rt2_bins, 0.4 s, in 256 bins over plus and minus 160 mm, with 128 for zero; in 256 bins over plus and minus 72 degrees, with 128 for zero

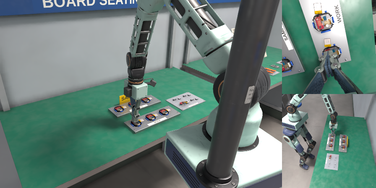R 468 109 839, 0 0 -100, -97 -23 0, 0. Base. Camera -343 435 1413, 82 -35 -46, -39 -92 3

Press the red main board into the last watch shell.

0 128 127 124 128 128 128 255 128 128 128
